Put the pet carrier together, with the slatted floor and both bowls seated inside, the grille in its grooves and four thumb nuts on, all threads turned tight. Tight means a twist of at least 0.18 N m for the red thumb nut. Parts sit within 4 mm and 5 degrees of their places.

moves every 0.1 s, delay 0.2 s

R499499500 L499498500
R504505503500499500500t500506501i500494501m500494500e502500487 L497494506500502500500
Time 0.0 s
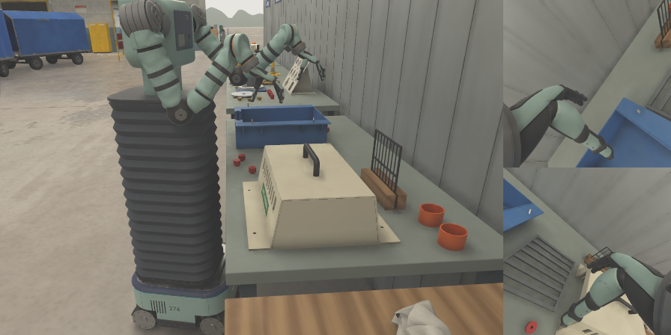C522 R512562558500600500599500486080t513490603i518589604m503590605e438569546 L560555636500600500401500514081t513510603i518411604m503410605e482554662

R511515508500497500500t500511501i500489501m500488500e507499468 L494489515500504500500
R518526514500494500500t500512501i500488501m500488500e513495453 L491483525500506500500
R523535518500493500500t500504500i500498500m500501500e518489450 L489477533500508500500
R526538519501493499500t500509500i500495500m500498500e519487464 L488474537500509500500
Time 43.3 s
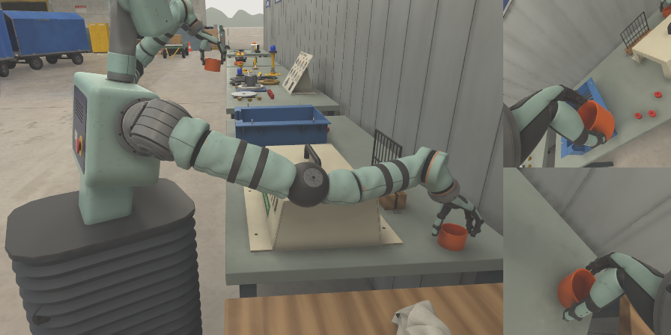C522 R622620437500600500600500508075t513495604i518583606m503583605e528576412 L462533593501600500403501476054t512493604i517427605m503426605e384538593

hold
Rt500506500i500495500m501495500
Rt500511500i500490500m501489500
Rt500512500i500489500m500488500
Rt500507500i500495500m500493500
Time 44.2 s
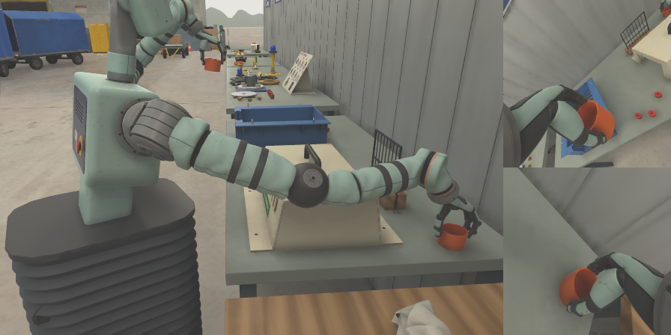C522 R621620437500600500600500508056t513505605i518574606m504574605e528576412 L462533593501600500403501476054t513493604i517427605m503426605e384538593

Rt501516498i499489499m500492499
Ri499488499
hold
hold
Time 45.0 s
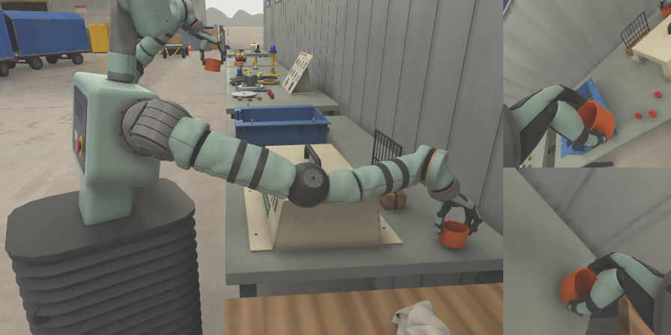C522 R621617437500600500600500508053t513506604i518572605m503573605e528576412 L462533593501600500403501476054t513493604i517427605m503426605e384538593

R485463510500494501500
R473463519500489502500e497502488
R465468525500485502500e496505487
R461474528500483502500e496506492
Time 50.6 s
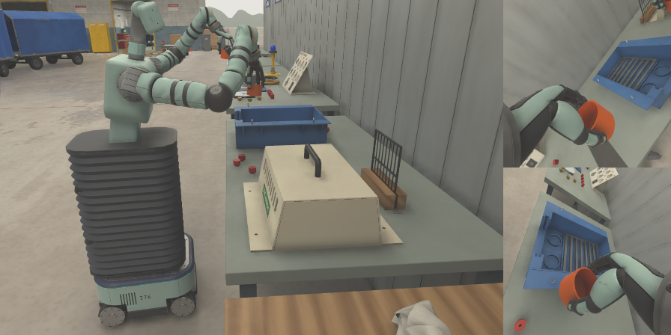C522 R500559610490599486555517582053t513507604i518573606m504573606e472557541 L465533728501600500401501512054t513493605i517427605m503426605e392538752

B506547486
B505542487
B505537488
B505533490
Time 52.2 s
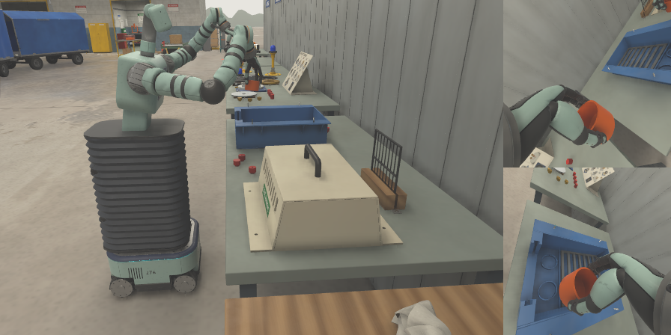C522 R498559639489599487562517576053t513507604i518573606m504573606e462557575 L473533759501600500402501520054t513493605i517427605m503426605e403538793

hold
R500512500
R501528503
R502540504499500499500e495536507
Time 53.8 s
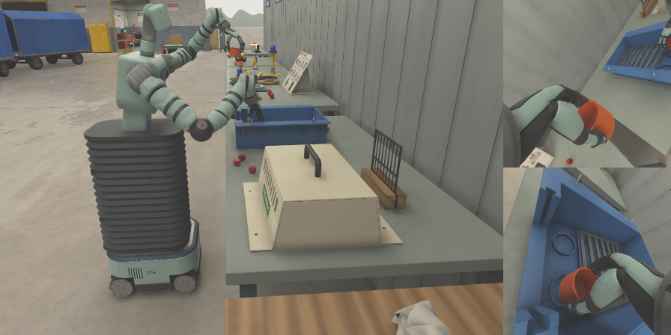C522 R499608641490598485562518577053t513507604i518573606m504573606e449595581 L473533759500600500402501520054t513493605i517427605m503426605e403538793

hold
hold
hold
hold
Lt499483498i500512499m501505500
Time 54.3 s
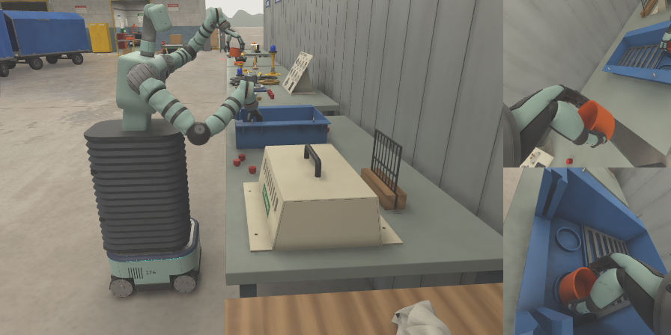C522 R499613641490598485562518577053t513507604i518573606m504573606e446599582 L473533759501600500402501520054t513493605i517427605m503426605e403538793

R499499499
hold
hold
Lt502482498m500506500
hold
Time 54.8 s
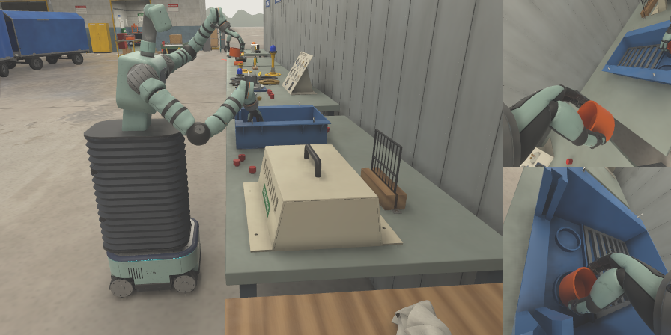C522 R499613641490598485562518577053t513507604i518573606m504573606e446599582 L473533759501600500402501520054t511493605i518428605m504426605e403538793

hold
R499502499
R499505500
R500504502500500499500
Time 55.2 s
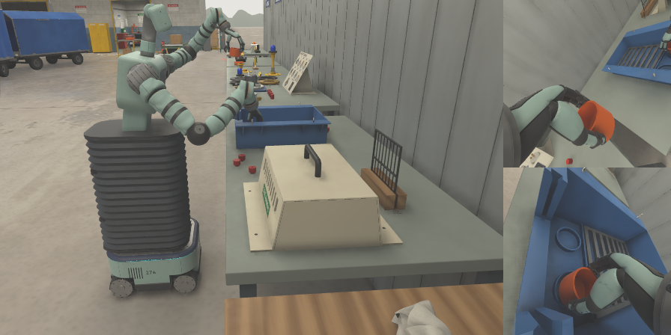C522 R499613641490598485562518577053t513507604i518573606m504573606e446599582 L473533759501600500402501520054t511493605i518428605m504426606e403538793

R501501503 Lt503482498
R501500502501500499500
R500500500503500498500
R498501498504500497500
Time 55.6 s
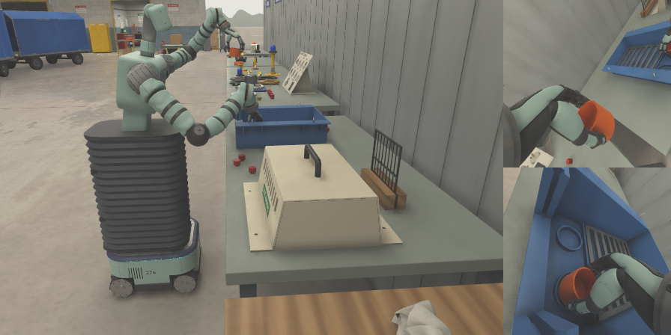C522 R500615642491598485562518577053t513507604i518573606m504573606e445600583 L473533759501600500402501520054t512493605i518428605m504426606e403538793

R497502497505500496500
R497503497505500495500
R497503497505500495500
R497503497505500496500
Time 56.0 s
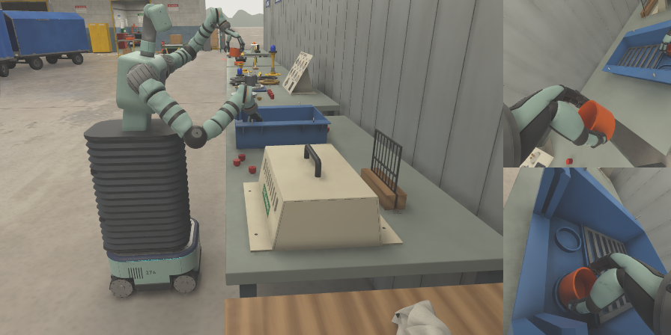C522 R500616642495599491562511577053t513507604i518573606m504573606e442603582 L473533759501600500402501520054t513493605i518427605m504426606e403538793

R497503497505500497500
R498501497503500498500
Rt500517499i498489500m500493499
R499499499
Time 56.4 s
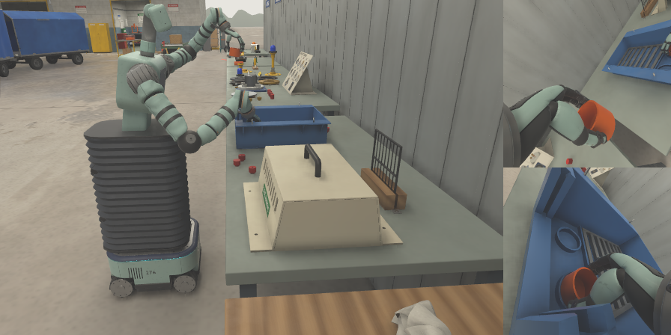C522 R499618642500600498563501578053t513507604i518573606m504573606e436607581 L473533759501600500402501520054t513493605i518427605m504426606e403538793

hold
Rt500513499i500492499m501495499
Rt500504500i500497500m500498500
Rt500499500i500501500m500501500
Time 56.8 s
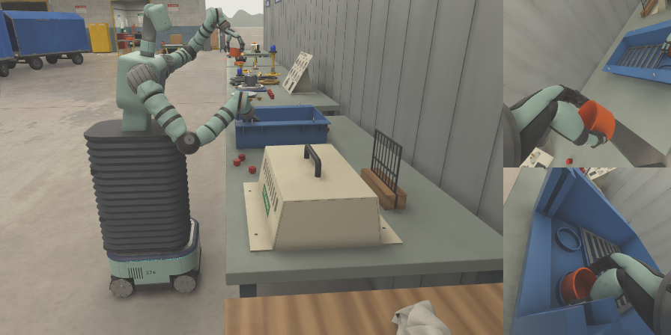C522 R499619641501600499563500578053t513507605i517573606m503573606e435607580 L473533759501600500402501520054t513493605i518427605m504426606e403538793

Rt500499500i500501500m500501500
Rt500499500i500502500m500502500
Rt500498500i500502500m500503500
Rt500493500i500506500m500505500
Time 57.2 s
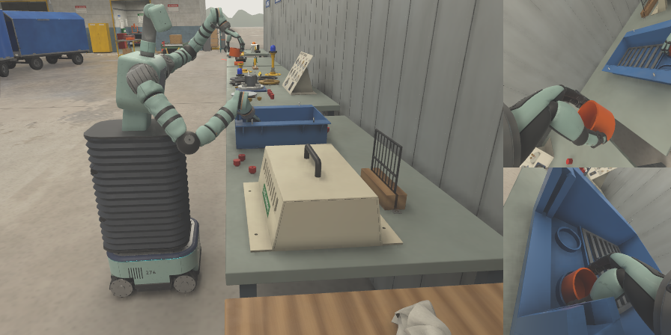C522 R499619641501600499563500578057t513505605i517574606m503574606e435607580 L473533759501600500402501520054t513493605i518427605m504426606e403538793

Rt500494500
Rt500497500i500502500
hold
hold
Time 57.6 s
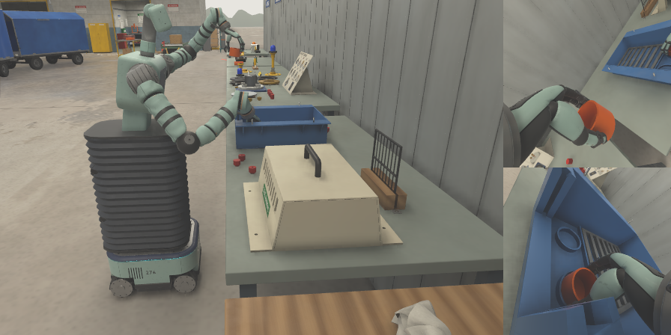C522 R499619641501600499563500578068t513499605i518580606m503579606e436607580 L473533759501600500402501520054t513493605i518427605m504426606e403538793

hold
R499488500 L501504487500497500500
R499477500e510493501 L505511473500494500500
R499474499 L508516462500493500500
R499472500 L509519455500491500500
R499468500 L509521453500490500500e531504486
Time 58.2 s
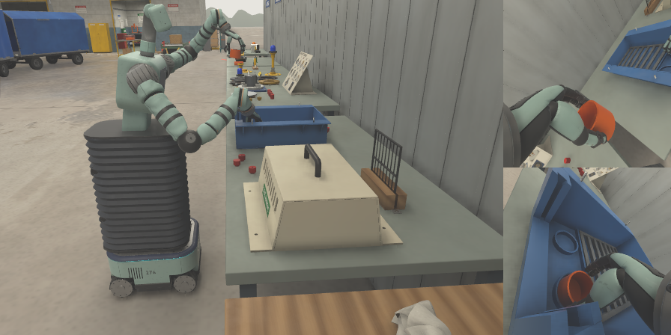C522 R499614641501600499563500578068t513499605i517579606m503579606e438605580 L474536754500600500401500516054t513493605i518427605m504426606e405538792

R499463499 L509521452500490500500e535504482
R499456499 L509521452499490500500e536502478
R498449499 L509521453499490500500e536502475
R498446500 L509521453500491500500
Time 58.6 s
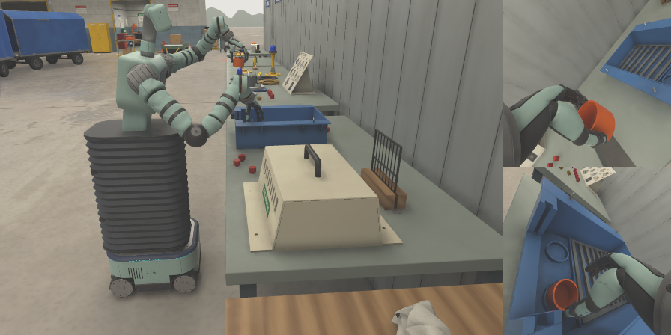C522 R499600642501600499563500578068t513499605i517579606m503579606e445598579 L480546734500600501400500501054t513493605i518427605m504426606e418538787

R499446499e522461496 L509521453500491500500
R498446495500501500500e518460496 L509521453499490499500
R497448490500503500500 L509522453499490499500
R495452481501505500500 L509522453499490500500
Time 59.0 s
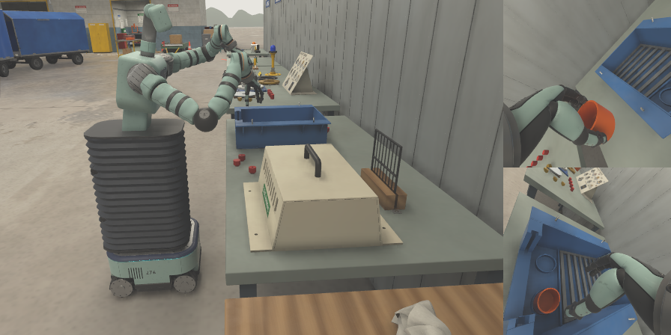C522 R499581642501600499563500578068t513499605i517579606m503579606e455581576 L484555716499600501401499488054t513493605i518427605m504426606e434537775

R493457471501507500500 L509521453499490500500e527502454
R491464463500509500500 L509521453499490500500e524505452
R490471457500511500500 L509521454499490500500e520506451
R490474454501512500500 L509522454499490500500e516506450
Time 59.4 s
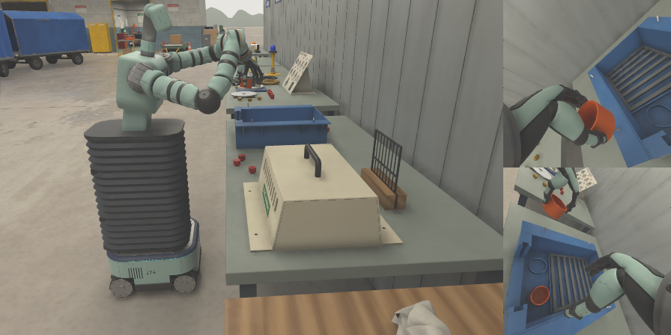C522 R498557633501600499569500573068t513499605i517579606m503580606e458563568 L491567693499600500405499470054t513493605i518427605m504426606e448536757

R489477454500512500500 L509523457499491500500e512510451
R489477454500512500500 L506526471499493500500e507518467
R490477454500512501500 L502529487
R490477456500512501500e476484480 L500531498499499500500
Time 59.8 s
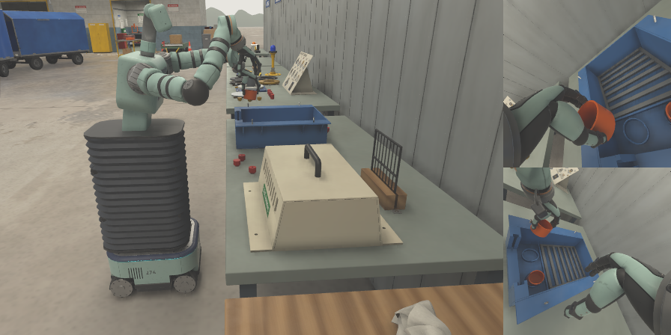C522 R494546613501600500580499560068t513499605i517579606m503580606e449553553 L496577673499600500410499456054t513493605i518427605m504426606e455537735

R491478459500511500500e478487484 L499531501
R493483467499509500500e482490488 L499531501
R494487476499506500500 L499531501
R496492487500503500500 L499531501
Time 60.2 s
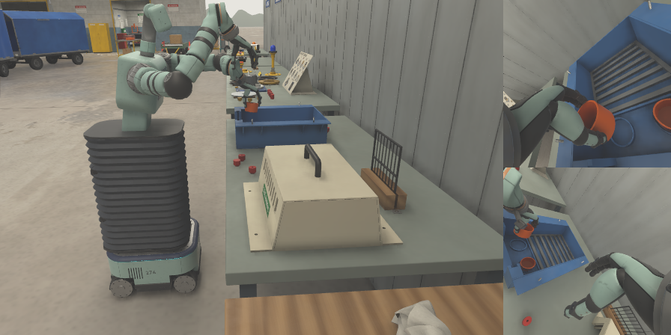C522 R491536592501600501590499544068t513499605i517579606m503580606e437545543 L497591669499600500412499453054t513493605i518427605m504426606e457547731

R498497497 L499530501
L499528502
R499499502499500500500 L499523502
L498512501
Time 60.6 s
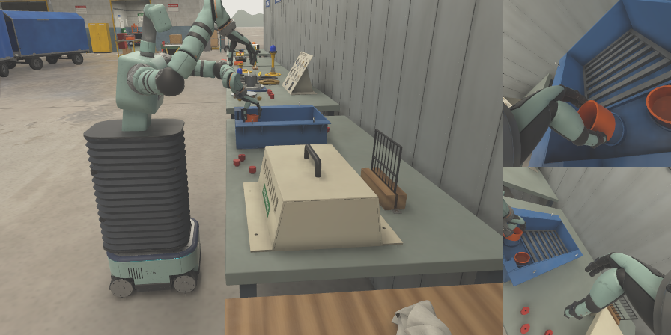C522 R490533585501600501592499539068t513499605i517579606m503580606e433543540 L497604669499600500412499453054t513493605i518427605m504426606e456557730

R498498501
hold
hold
hold
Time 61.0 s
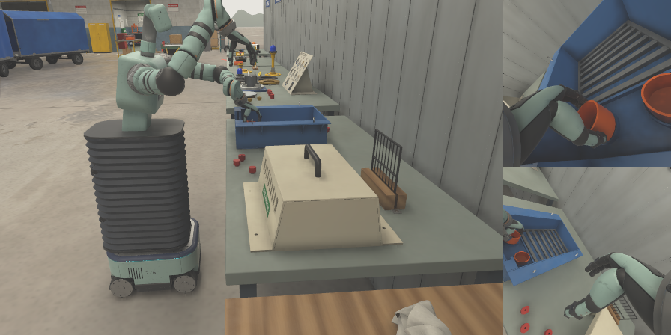C522 R490533585501600500592499539068t513499605i517579606m503580606e433542540 L497613669499600500411499454054t513493605i518427605m504426606e455561730

hold
R499498502 L500498502
hold
R498499502
hold
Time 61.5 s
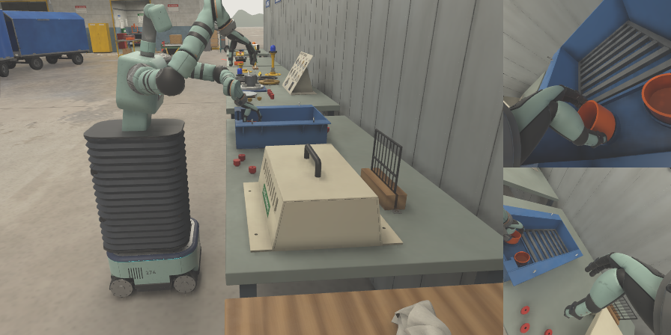C522 R490533586501600500592499539068t513499605i517579606m503580606e433542540 L497612670499600500411499453054t513493605i518427605m504426606e455561730

R499498501
hold
L499500502
L499504505500500499500
L499505505
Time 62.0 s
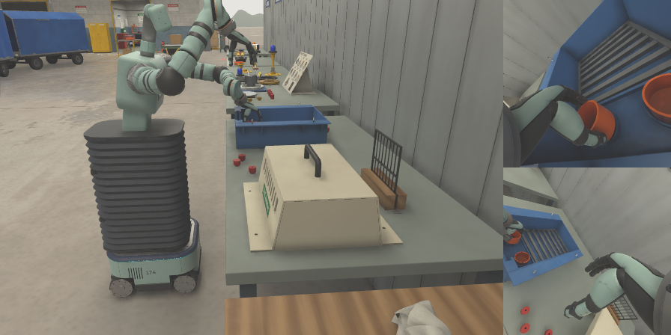C522 R490533586501600500592499539068t513499605i517579606m503580606e433542540 L497612670499600500411499454054t513493605i518427605m504426606e455561730

L500504504500500499500
L502502504
L502500504
L501499502501500499500
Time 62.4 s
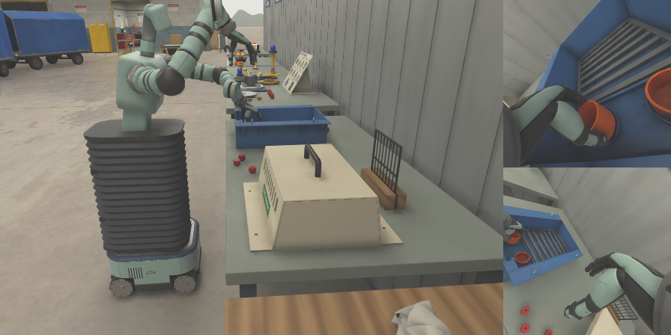C522 R490533586501600500592499539068t513499605i517579606m503580606e433542540 L498615671500600500411500454054t513493605i518427605m504426606e455563732

L499500501502500497500
L498501499502500496500
L496501499503500495500
L496502499504500495500
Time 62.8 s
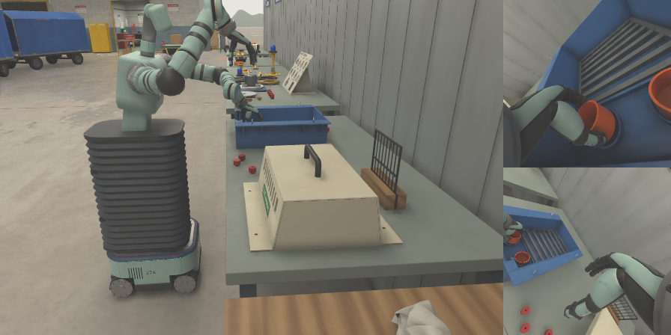C522 R490533586501600500592499539068t513499605i517579606m503580606e433542540 L498616672503600502411503454054t513493605i518427605m504426606e455563732

L496503498504500495500
L496503499504500495500
L497503499503500496500
L497502499502500497500
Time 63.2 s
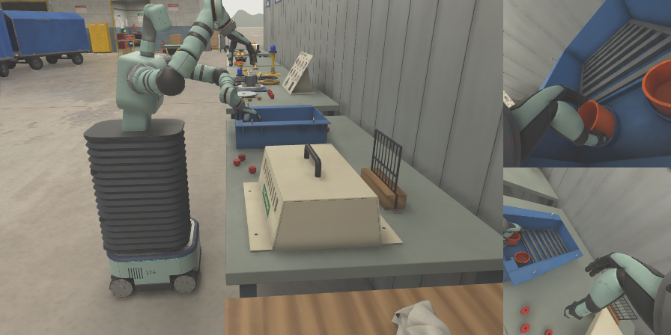C522 R490533586501600500592499539068t513499605i517579606m503580606e433542540 L497617671509599507412512454054t513493605i518427605m504426606e455564729

hold
hold
Lt500487499i499509500m500504499
Lt500496500i500503500m500502500
Lt500501500i500499500m500499500
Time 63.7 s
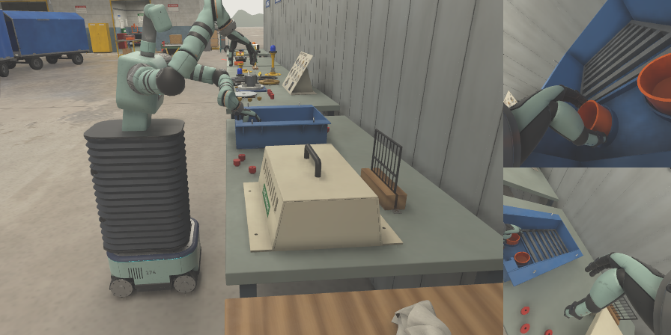C522 R490533586501600500592499539068t513499605i517579606m503580606e433542540 L497619671514598511413517455054t513493605i518427605m504426606e455565727

Lt500501500i500499500m500499500
Lt500502500i500499500m500498500
Lt500502500i500498500m500498500
Lt500506500i500495500m500495500
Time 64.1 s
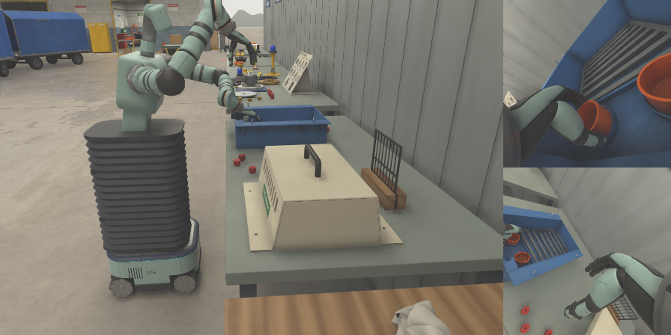C522 R490533586501600500592499539068t513499605i517579606m503580606e433542540 L497619671513599511413517455057t513494605i518425605m503425606e455565727

Lm500497500
hold
hold
hold
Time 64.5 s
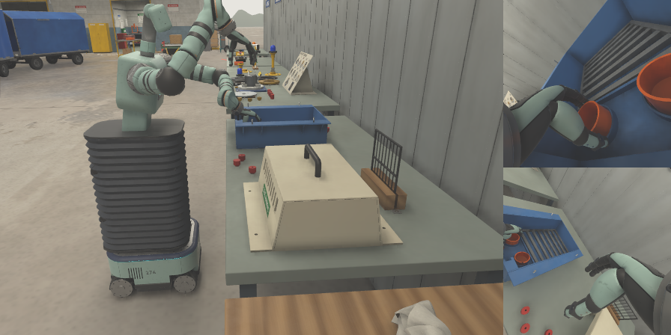C522 R490533586501600500592499539068t513499605i517579606m503580606e433542540 L497619671513599511412517455067t513500605i518421605m503421606e455565727

hold
R509504503500502500500t500505500i500496500m500495500 L499488501
R521510505500503500500t500511500i500490500m500489500 L499477501
R532515506500504500500t500511500i500490500m500488500e526517517 L499473501
R539519507500505500500t500511500i500490500m500488500e530521522 L499471501
R541521507500506500500t500510500i500490500m500488500e529521524 L499466501
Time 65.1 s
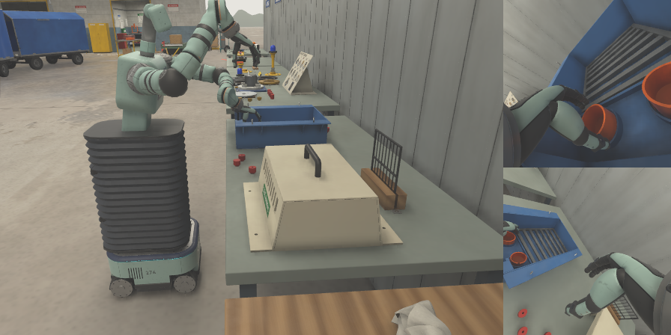C522 R495536587500600500593500537058t513504605i517575606m503575606e436544542 L497614671514599511413517455068t513501605i518420605m503421606e455563728

R541520507499506499500t500510500i500489500m500494500e527521526 L498461504
R541520508499506499500t500505500i500494500m500495500e527519529 L495457513500503500500
R542520508500506499500t500503500i500496500 L493455524500505501500
R542521508500506499500t500502499i500497499m500498499 L491458534499507501500
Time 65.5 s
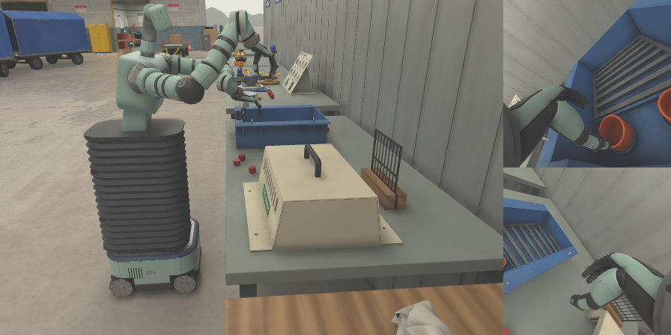C522 R513545590499600500596501529032t513516605i517562606m503560606e448552553 L497600671513599510412517455068t513501605i518420605m503421606e457553729

R542521508499506499500t500507499i500494499m500496499 L490463541499508502500e488490547
R542521508499506498500t500502500i501500500m500499500 L489467545499509503500
R542521507499505498500i500502500 L488470546499510503500
R540520507500505499500 L488470546500510502500
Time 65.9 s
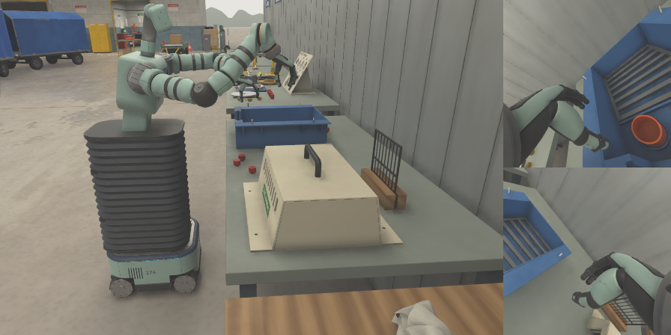C522 R530554593499600501598501522024t513520604i517557605m503558605e458557566 L494584682514599508409516462068t513501605i518420605m503421606e453544746

R537518506500506499500i500501500m500501500 L489470546500509502500
R530514505499505498500 L489470546499509503500e467499543
R521510504499503498500 L488470546499510503500e464500540
R510504502 L488470546500510502500e463499535
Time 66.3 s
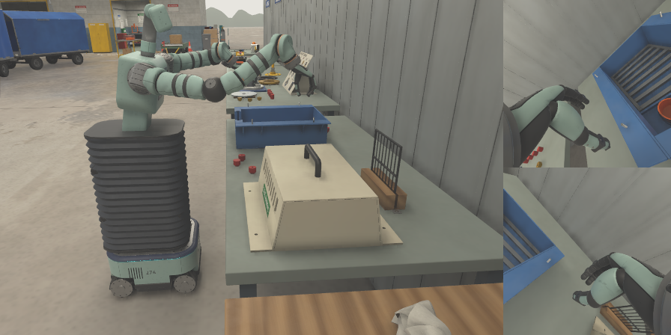C522 R550565597498600501599502512023t513522605i518558605m503557605e464554579 L488569704511599504403511478068t513501605i518420605m503421606e440541768

R502500500 L489470546500509502500e463496529
L489470545500509503500e463495525
L489470544500510503500e464495521
L489470544501510502500e465492517
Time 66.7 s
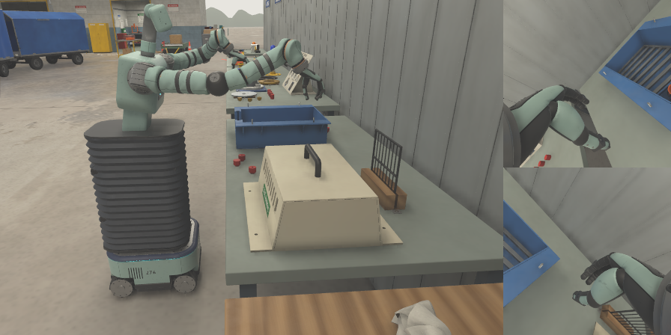C522 R557568598500600500600500510023t513522605i518558605m503558605e466551585 L482556724508600501401508493068t513501605i518420605m503421606e423539784

L489471545501509502500e469492513
L489471544500509503500e474493509
L489473541501509503500
L491477533501507502500
